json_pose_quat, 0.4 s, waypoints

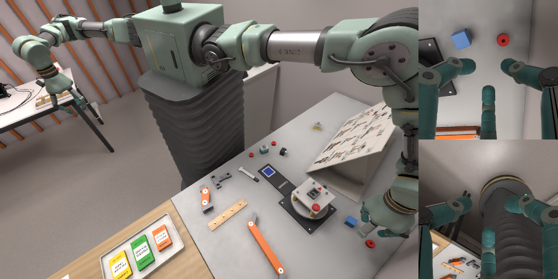R 397 -334 314, 0 0 -100, -100 0 0, 44, tips 0 -30 146, 26 15 146, -26 15 146. L 80 738 98, 1 4 -100, -13 99 3, 35, tips 0 26 147, 22 -13 147, -22 -12 147. Base. Camera 469 580 725, -44 -53 -72, -66 74 -14
{"right": {"position": [0.397, -0.334, 0.314], "rotation": [0.000, -0.706, 0.708, -0.001], "gripper": 0.044, "thumb": [0.000, -0.030, 0.146], "index": [0.026, 0.015, 0.146], "middle": [-0.026, 0.015, 0.146]}, "left": {"position": [0.080, 0.738, 0.098], "rotation": [0.008, -0.065, 0.998, 0.017], "gripper": 0.035, "thumb": [0.000, 0.026, 0.147], "index": [0.022, -0.013, 0.147], "middle": [-0.022, -0.012, 0.147]}, "base": [0.000, 0.000, 0.000]}

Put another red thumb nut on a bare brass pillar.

{"right": {"position": [0.398, -0.334, 0.314], "rotation": [-0.001, -0.706, 0.708, -0.002], "thumb": [0.000, -0.031, 0.146]}, "left": {"position": [0.073, 0.769, 0.071], "rotation": [0.015, -0.372, 0.928, 0.021], "middle": [-0.022, -0.013, 0.147]}, "base": [0.000, 0.000, -0.001]}
